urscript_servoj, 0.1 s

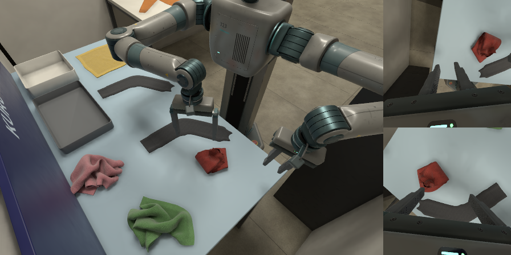R joints 91 5 -83 99 91 -90 66, 522 119 124, 2 11 -99, 46 -88 -9, 128. L joints 125 74 -119 118 108 -84 52, 467 403 143, -3 -17 -98, 20 -97 17, 40. Torso joints 612. Base. Camera 897 411 765, -48 -40 -79, -64 77 0
servoj([1.5931, 0.0955, -1.4480, 1.7215, 1.5818, -1.5752, 1.1478]) # right
rq_move(1) # right
servoj([2.1805, 1.2974, -2.0846, 2.0609, 1.8920, -1.4708, 0.9080]) # left
rq_move(175) # left
set_torso([0.612])
set_base([0.000, 0.000, 0.0000])

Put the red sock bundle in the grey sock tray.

servoj([1.5948, 0.0291, -1.4670, 1.6596, 1.5716, -1.5860, 1.3439]) # right
set_base([0.000, 0.000, 0.0003])
